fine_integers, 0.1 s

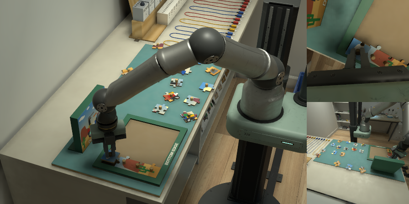R 382 -443 56, 0 0 -100, -56 83 0, 10. Camera 1342 67 1115, -74 -27 -62, -34 94 -1
38165,-44287,5611,-9116,30055,54,1046

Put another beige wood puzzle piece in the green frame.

38165,-44284,4911,-9115,30036,31,0
